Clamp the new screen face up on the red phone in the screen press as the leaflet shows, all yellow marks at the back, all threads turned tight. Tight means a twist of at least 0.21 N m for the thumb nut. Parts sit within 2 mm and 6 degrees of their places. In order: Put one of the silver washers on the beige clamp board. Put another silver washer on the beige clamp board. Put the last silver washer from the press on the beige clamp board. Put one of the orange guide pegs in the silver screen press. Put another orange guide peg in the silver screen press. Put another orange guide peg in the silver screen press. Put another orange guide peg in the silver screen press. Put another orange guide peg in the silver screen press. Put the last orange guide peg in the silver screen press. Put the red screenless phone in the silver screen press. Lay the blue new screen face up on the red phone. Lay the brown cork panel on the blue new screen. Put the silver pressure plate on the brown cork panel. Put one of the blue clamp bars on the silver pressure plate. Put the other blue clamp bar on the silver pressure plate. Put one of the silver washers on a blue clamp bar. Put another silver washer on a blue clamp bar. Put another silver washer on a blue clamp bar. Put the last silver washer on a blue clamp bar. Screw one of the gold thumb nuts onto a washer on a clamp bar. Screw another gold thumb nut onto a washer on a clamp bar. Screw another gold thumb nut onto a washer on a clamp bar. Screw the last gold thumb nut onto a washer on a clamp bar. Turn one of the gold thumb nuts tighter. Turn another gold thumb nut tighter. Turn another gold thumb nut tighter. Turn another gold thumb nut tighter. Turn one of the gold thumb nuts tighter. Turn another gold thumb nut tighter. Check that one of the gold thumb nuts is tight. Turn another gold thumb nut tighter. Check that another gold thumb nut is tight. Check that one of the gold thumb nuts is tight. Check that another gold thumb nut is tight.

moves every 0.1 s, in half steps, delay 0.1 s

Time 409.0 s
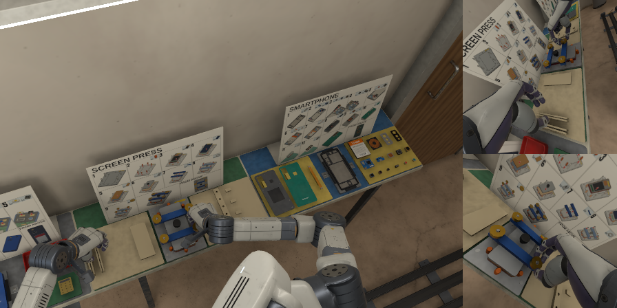C560 R504839375500600500454500589017t510531623i525565625m505561624r490543556l478542551e598801358 L429825346500600500447500415026t515474624i524432625m507433625r490459566l479461559e401776246

R494498497500522500500
R498500500500494500500
R496500497m500494498
Rm500497500
Rt513528487m500501501
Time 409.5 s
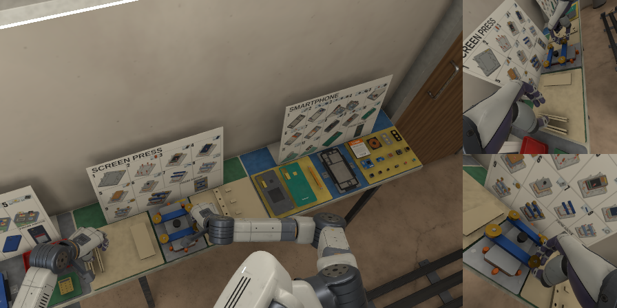C560 R505839375500600501455500589014t516532623i522566625m505556622r490543556l478542551e599801358 L429824346500600500447500415026t515474624i524432625m507433625r490459566l479461559e401776247

hold
R496500499500500500500
hold
Rt511527489i499481494m500495497
hold
